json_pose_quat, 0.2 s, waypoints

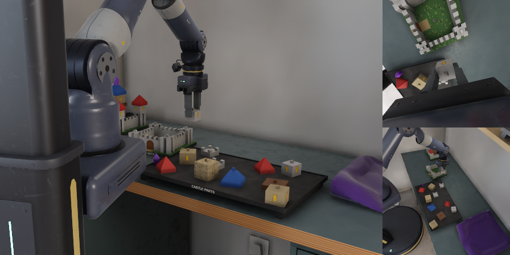R 594 -110 877, 0 -1 -100, 94 -34 0, 37. Base. Camera -829 -439 1202, 94 22 -25, 23 -97 1
{"arm": {"position": [0.594, -0.110, 0.877], "rotation": [0.001, 0.818, 0.576, -0.003], "gripper": 0.037}, "base": [0.000, 0.000, 0.000]}

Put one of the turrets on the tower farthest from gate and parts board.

{"arm": {"position": [0.628, -0.063, 0.875], "rotation": [0.001, 0.813, 0.583, 0.001], "gripper": 0.000}}
